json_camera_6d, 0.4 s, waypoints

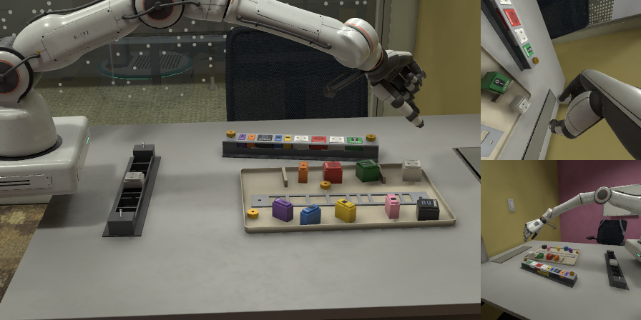R 416 -110 1598, 68 70 22, 14 -41 90, 35, tips 21 27 177, 22 106 178, 9 62 105, -14 57 93, -30 55 84. Base. Camera 741, -2 -91 -41
{"arm": {"position": [0.416, -0.110, 1.598], "rotation": [-0.722, 0.580, 0.377, 0.139, -0.412, 0.900], "gripper": 0.035, "thumb": [0.021, 0.027, 0.177], "index": [0.022, 0.106, 0.178], "middle": [0.009, 0.062, 0.105], "ring": [-0.014, 0.057, 0.093], "little": [-0.030, 0.055, 0.084]}, "base": [0.000, 0.000, 0.000]}

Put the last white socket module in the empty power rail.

{"arm": {"position": [0.419, 0.011, 1.652], "rotation": [-0.722, 0.580, 0.377, 0.139, -0.412, 0.900], "gripper": 0.035, "thumb": [0.022, 0.027, 0.177], "index": [0.022, 0.106, 0.178], "middle": [0.009, 0.062, 0.105], "ring": [-0.014, 0.057, 0.093], "little": [-0.031, 0.056, 0.084]}, "base": [0.000, 0.000, 0.000]}
